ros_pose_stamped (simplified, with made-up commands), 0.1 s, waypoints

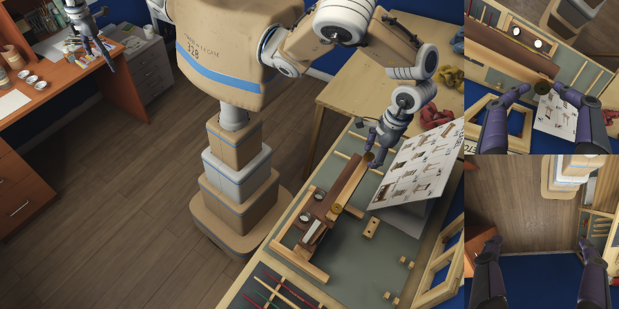R 337 -231 541, 0 0 -100, 0 100 0, 126, tips 0 -74 146, 0 74 147. L 31 561 400, 1 -12 -99, -81 -58 6, 37, tips 0 27 146, 0 -26 146. Base. Camera 643 673 1100, -41 -46 -79, -68 73 -6
right_pose: {position: {x: 0.3374, y: -0.2312, z: 0.5414}, orientation: {x: 0.000, y: -1.000, z: 0.000, w: 0.001}}
right_gripper: {position: 0.1261}
right_thumb: {thumb_x: 0.0000, thumb_y: -0.0744, thumb_z: 0.1461}
right_index: {index_x: 0.0000, index_y: 0.0736, index_z: 0.1467}
left_pose: {position: {x: 0.0305, y: 0.5612, z: 0.4002}, orientation: {x: 0.888, y: -0.456, z: 0.033, w: 0.050}}
left_gripper: {position: 0.0367}
left_thumb: {thumb_x: 0.0000, thumb_y: 0.0270, thumb_z: 0.1456}
left_index: {index_x: 0.0000, index_y: -0.0263, index_z: 0.1462}
base: {forward: 0.0000, left: 0.0000, turn_left: 0.000}

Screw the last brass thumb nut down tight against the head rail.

right_pose: {position: {x: 0.3376, y: -0.2314, z: 0.5413}, orientation: {x: -0.001, y: -1.000, z: -0.001, w: 0.000}}
left_pose: {position: {x: 0.0296, y: 0.5619, z: 0.4001}, orientation: {x: 0.832, y: -0.551, z: 0.040, w: 0.050}}
left_gripper: {position: 0.0239}
left_thumb: {thumb_x: 0.0000, thumb_y: 0.0198, thumb_z: 0.1456}
left_index: {index_x: 0.0000, index_y: -0.0195, index_z: 0.1462}
